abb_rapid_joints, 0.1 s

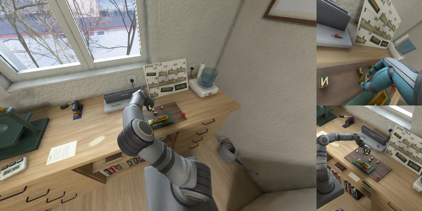R joints -64 51 -62 92 18 44 56, 550 95 94, -4 5 -100, 67 -74 -6, 9, tips 13 23 104, 13 52 106, 6 37 54. Torso joints 570. Camera 18 144 683, 68 -14 -72, -20 -98 0
MoveAbsJ [-63.6,50.7,-62.0,91.6,18.1,44.4,56.2], vmax, fine, tool0;
g_MoveTo 9.3;
Set_thumb [12.7,22.7,104.3];
Set_index [12.8,52.4,105.6];
Set_middle [5.8,37.0,54.1];
Set_torso [570.1];

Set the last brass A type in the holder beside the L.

MoveAbsJ [-55.2,28.9,-50.6,109.8,14.6,25.7,21.1], vmax, fine, tool0;
g_MoveTo 0.0;
Set_thumb [13.7,34.0,101.6];
Set_index [14.6,41.8,102.3];
Set_middle [5.8,37.5,53.0];
